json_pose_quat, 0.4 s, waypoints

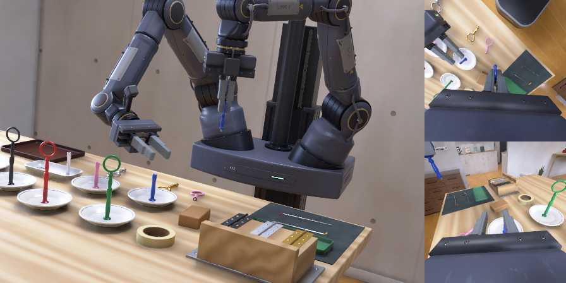R 591 -126 907, 42 86 -27, 90 -44 1, 34. L 517 -9 1026, 0 1 -100, -47 88 1, 4. Camera 1753 424 1223, -92 -34 -21, -36 92 12
{"right": {"position": [0.591, -0.126, 0.907], "rotation": [0.317, -0.676, -0.424, -0.512], "gripper": 0.034}, "left": {"position": [0.517, -0.009, 1.026], "rotation": [0.002, -0.244, 0.970, 0.003], "gripper": 0.004}}

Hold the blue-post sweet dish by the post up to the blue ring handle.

{"right": {"position": [0.607, -0.143, 0.889], "rotation": [0.275, -0.717, -0.418, -0.485]}, "left": {"position": [0.516, -0.008, 1.026], "rotation": [0.001, -0.618, 0.786, 0.001], "gripper": 0.000}}
